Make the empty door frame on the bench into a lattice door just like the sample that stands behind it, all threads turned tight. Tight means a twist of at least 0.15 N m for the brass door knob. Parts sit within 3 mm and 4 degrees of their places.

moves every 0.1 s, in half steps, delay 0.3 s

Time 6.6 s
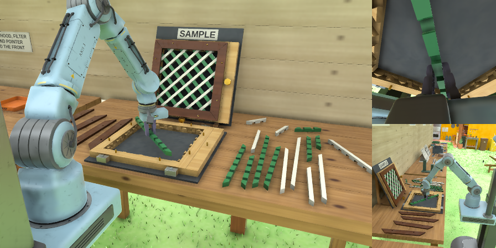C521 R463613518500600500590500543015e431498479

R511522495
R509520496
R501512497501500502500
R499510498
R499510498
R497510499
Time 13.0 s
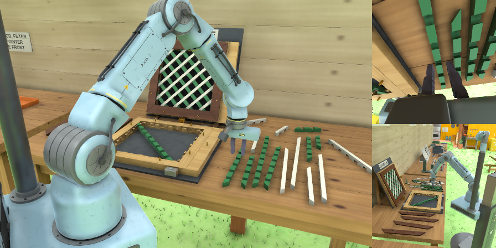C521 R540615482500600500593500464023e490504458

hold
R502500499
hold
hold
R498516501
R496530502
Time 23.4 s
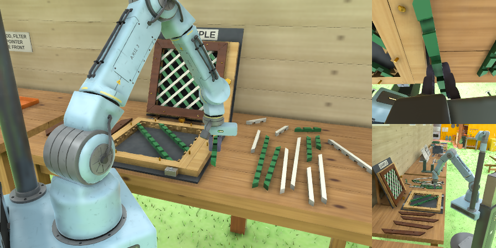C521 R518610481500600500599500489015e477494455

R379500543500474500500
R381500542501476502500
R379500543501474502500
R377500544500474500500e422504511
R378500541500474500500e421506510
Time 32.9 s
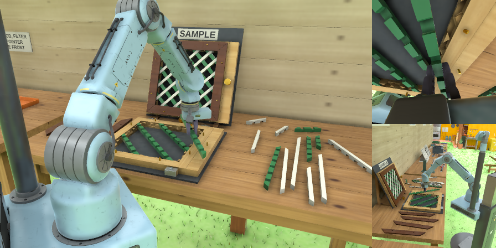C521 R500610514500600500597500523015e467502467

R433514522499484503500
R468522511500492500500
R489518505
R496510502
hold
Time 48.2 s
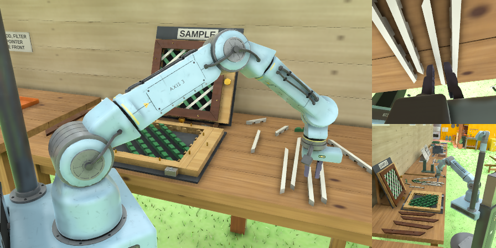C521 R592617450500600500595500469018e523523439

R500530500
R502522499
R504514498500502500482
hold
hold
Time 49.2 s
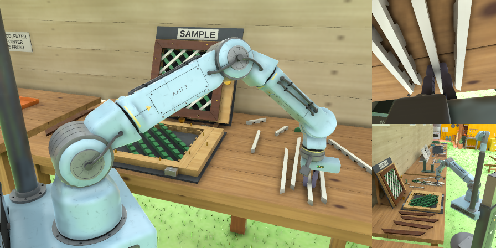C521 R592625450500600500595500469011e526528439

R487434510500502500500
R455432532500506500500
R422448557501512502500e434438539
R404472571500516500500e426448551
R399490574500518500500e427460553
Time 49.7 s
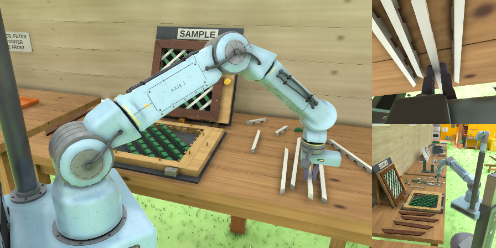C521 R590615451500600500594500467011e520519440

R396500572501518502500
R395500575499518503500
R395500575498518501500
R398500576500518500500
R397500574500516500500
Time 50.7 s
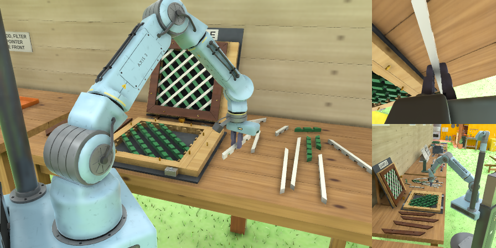C521 R536610491501600500579500439011e479505465

R397502574500516500500
R397500574500516500500
R397498574500518500500
R397500574501518502500e419524524
R398500576501516502500e421528523
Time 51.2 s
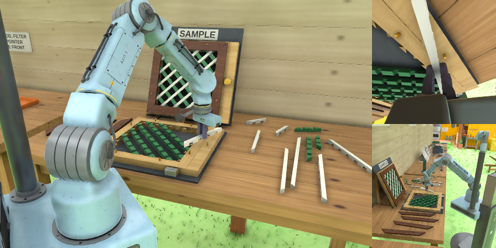C521 R511610509500600500569500428011e461505472

R396500577500518500500
R397500574500518500500
R397502574500518500500
R402502572501516502500
R413506561501514502500
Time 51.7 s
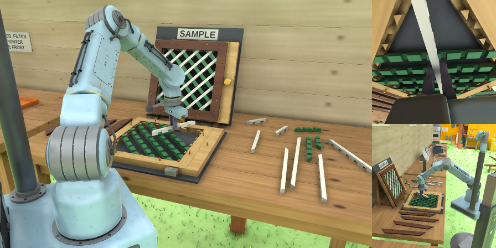C521 R480610532500600500554500416011e436514480

R443514540500510500500
R472522521
R492518508
R499508503503500501500
R500502500
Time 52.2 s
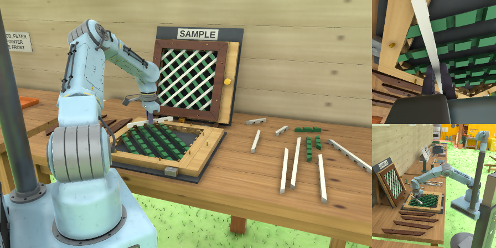C521 R459612547500600499543499410011e426523483

R500502500
hold
hold
hold
R497506499
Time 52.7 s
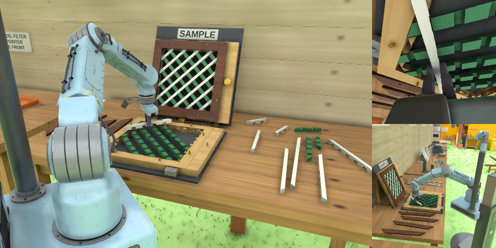C521 R458614548500600501543501410011e426523484

R496512500501500502500
R497514499
R500512500
R500510500
R501510502
R501510502
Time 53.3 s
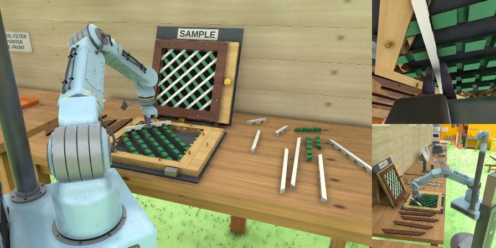C521 R458617547499600501543501410011e426524484

R500512500
R500514500
R500514500
R500508500
hold
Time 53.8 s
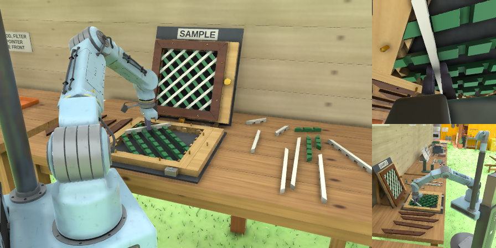C521 R458620548499600501543501410011e426526485

hold
R500504500500500500510
R500504500500500500508
R500502500
hold
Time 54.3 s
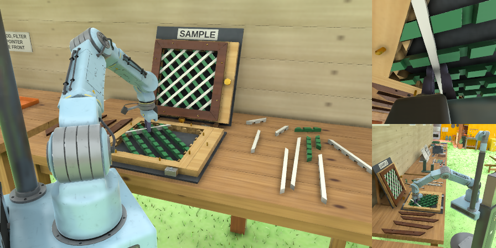C521 R458621548499600501543501410011e426527485

R499498503
R498496505
R498486505
R499472503e493490494
R510460498500498500500
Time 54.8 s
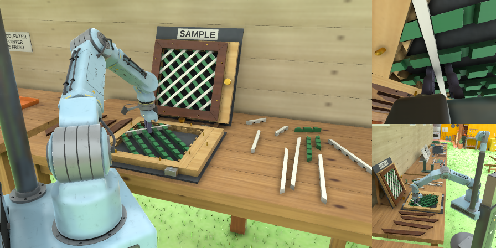C521 R458621548499600501543501410019e426527486

R524454494500496500500
R556464489501490497500
R593482484500480496500
R618496480501476497500
R624498480503476497500
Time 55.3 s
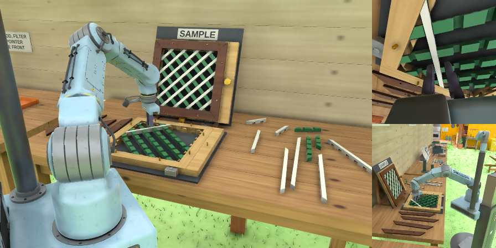C521 R463611547500600501547501412019e429521483

R626498479502474495500
R624500480502474495500e578504499
R621502479503476497500e579508497
R623500478503476497500e584508493
R624498480503476497500
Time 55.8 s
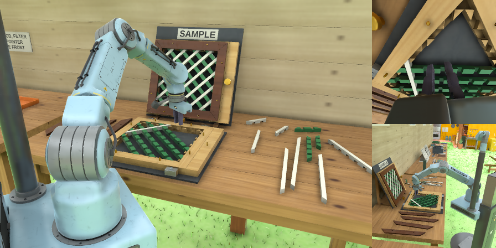C521 R493611542503600503564501424019e447520484

R621500479505476496500
R625500477505476496500
R623500478503476497500
R622500481503474497500
R622500481506474498500
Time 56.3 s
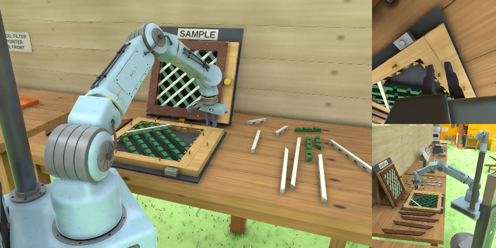C521 R530611536505600507582500442019e475524480

R620502480506476498500
R611508479504480498500
R581518485504484498500
R547528493
R517526499
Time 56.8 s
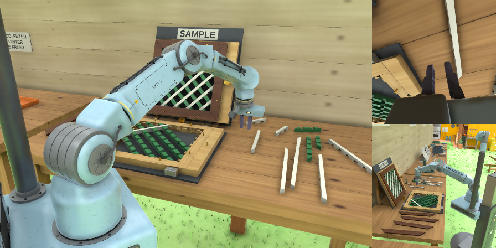C521 R562611530504599512593500463019e500537473

R503516501
R500506500
R498502501500498500500
hold
hold
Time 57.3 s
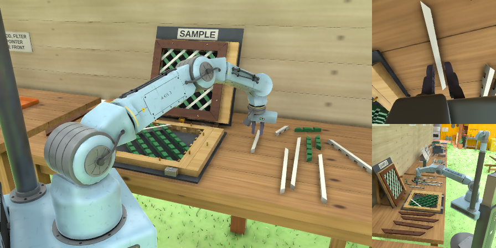C521 R568616529504599513594500466019e505544472

R500516500
R500530500499498498500
R498536501
R498528501
R502520499
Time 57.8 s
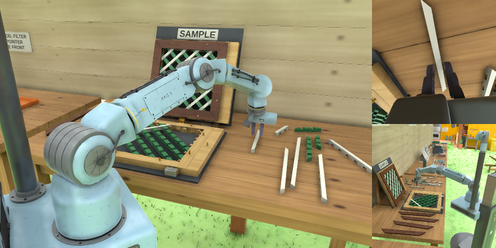C521 R568620529505599513595500468019e506546472

R506512498502500499481
R504506498
hold
hold
hold
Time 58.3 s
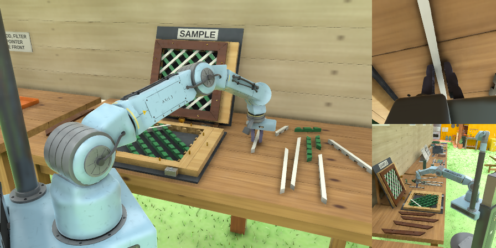C521 R568625529505599513595499468015e506548472

hold
R500494500
R497466499
R490438496500502500500e482454503
R465436489500510500500e454426509
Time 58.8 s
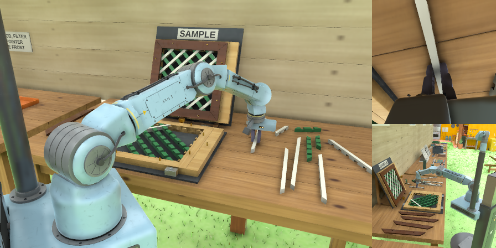C521 R568624529505599513595499468011e506548472

R441454479498516501500e439412509
R430466473498518501500e432412505
R419480467500522500500e427416503
R405494465500524500500e420424501
R392500461498528501500e413428500
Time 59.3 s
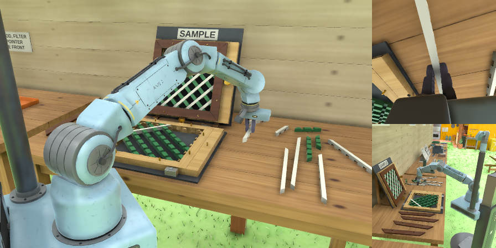C521 R557611525506599513591500458011e494528473

R389500458498530501500e412436498
R388500456498530501500e411442495
R384502456500530500500e409450491
R384500458500530500500e410456488
R384500458498530501500e409462486
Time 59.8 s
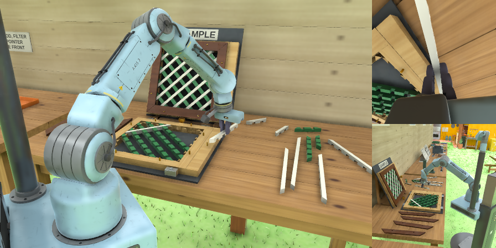C521 R529610514509599511577500436011e471509472

R384500458498530501500e410466484
R386502457500530500500e410470482
R391504459500528500500e414478482
R402506463499526503500e421484484
R431512475498518501500e449496491
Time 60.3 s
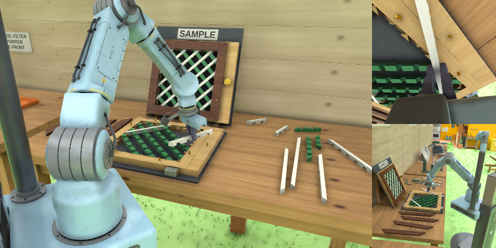C521 R498610503512599508556500417011e447498468

R466520486500510500500e479504502
R488520497
R496512500
hold
R500502500
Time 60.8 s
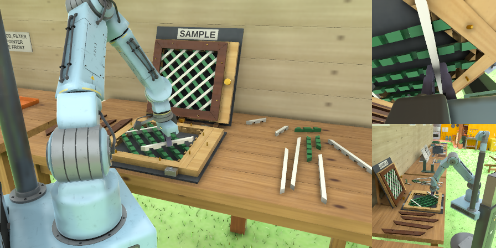C521 R483613497513599506543500410011e435497466

hold
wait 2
R500506500
R500512500
R500514500
R500512500
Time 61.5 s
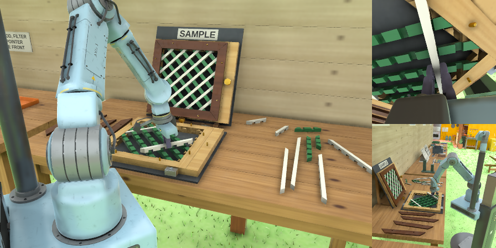C521 R482614497513599506543500410011e436498467

R499510498498500501500
R499510498
R500510500
R500512500
R500514500
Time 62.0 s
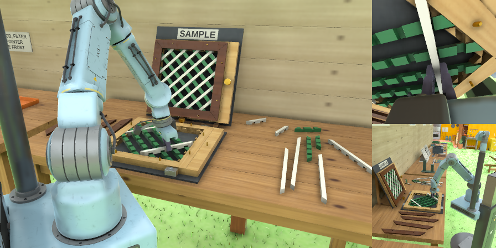C521 R482618497513599505543499410011e437500469

R500514500
hold
hold
R500504500500500500510
R500504500500500500508
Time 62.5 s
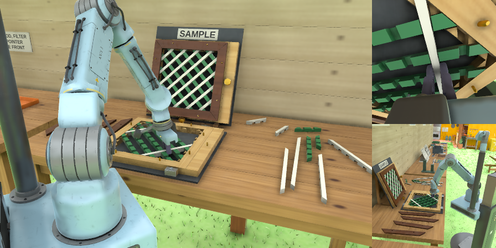C521 R482621497513599506543499410011e439501470

hold
hold
hold
R499498503
R498494505
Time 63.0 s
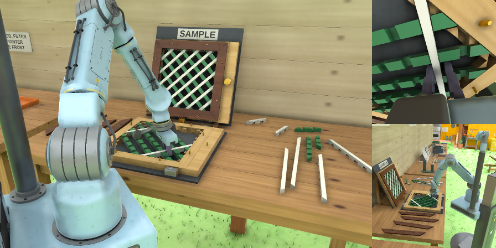C521 R482621497513599505543499410019e439501470

R498480505
R501466502
R518456501499496498500
R540454502498492496506
R578470504498486494500
R613488504499480492500
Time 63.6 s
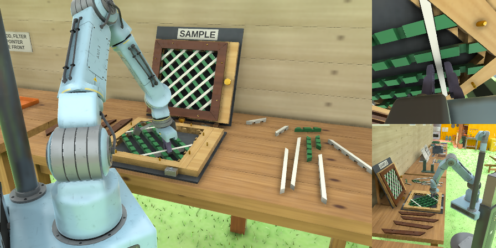C521 R482616497513599506543499410019e436498467

R630500504498478490500
R630498504498476490500
R626498505499476492500e584522508
R629500506501478491500
R626500505500478489500
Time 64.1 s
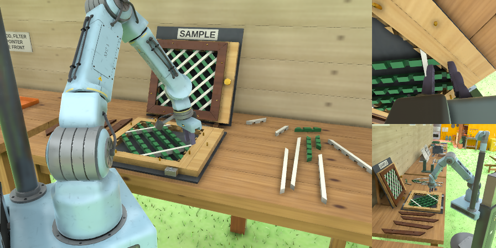C521 R505610498518598506556495417025e449499468

R629498506500476489500
R629500506502476488500
R629500506502478488500
R627498507502478490500
R629498508502476490500
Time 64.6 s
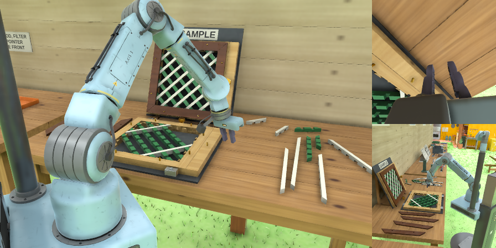C521 R539610499524597510572489431025e473505469

R629500506504476490500
R627500507504478490500e586558477
R628500509504478490500e583568476
R625500508504478490500e585576470
R611504505505480491500e578578469
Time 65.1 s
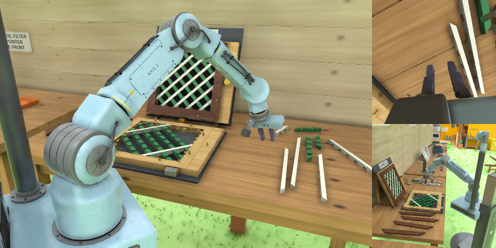C521 R578610501531593518585482450025e502519462

R594508506504484494500
R567516509504488494500
R539528505503492497500
R515528505
R503518503
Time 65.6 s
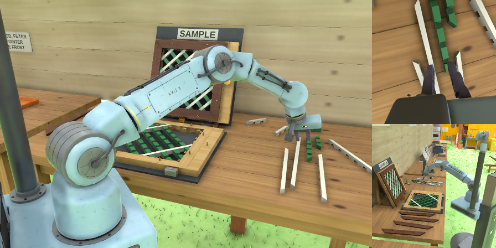C521 R607611502533591526591476466025e521541455

hold
hold
hold
hold
hold
